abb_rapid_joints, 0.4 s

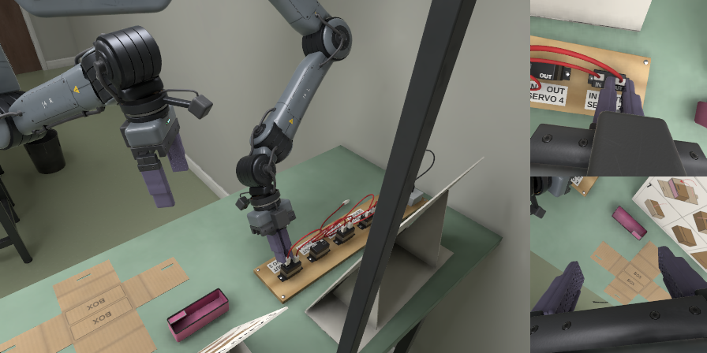R joints 17 -4 -53 108 28 -115 137, 375 78 338, 10 14 -99, 95 -32 5, 94. L joints 6 50 -66 100 12 -56 84, 367 295 73, 48 19 -86, 35 -94 0, 11. Torso joints 754. Base. Camera 878 81 708, -76 25 -60, 29 96 2
T_ROB_R: MoveAbsJ [16.9,-4.4,-52.6,108.1,27.6,-114.6,136.8], vmax, fine, tool0;
T_ROB_R: g_MoveTo 94.0;
T_ROB_L: MoveAbsJ [6.4,49.8,-65.7,99.6,11.8,-56.0,83.5], vmax, fine, tool0;
T_ROB_L: g_MoveTo 10.8;
Set_torso [753.9];
Set_base [0.0,0.0,0.0];

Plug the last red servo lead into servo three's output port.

T_ROB_L: MoveAbsJ [6.4,49.1,-66.1,98.2,12.3,-55.2,83.2], vmax, fine, tool0;
T_ROB_L: g_MoveTo 0.0;
